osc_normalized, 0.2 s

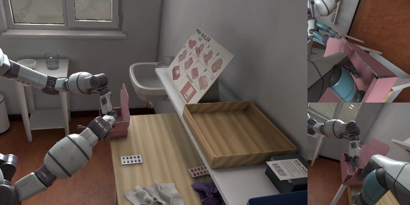R 723 -165 870, 5 32 -95, 42 85 31, 23, tips 21 28 153, 22 88 155, 9 54 93. L 792 54 806, 55 4 -83, 12 99 12, 24, tips 21 -28 153, 22 -91 154, 9 -54 93. Base. Camera 651 -1282 1746, 23 83 -51, 97 -22 8

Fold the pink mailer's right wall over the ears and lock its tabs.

[0.079, 0.123, 0.092, -0.155, -0.021, 0.255, 0.61, 0.000, 0.000, 0.000, 0.000, 0.000, 0.000, 0.000, 0.000, 0.000, 0.000, 0.000, 0.000, 0.000, 0.000, 0.000, 0.57, 0.000, 0.000, 0.000, 0.000, 0.000, 0.000, 0.000, 0.000, 0.000, 0.000, 0.000, 0.000]
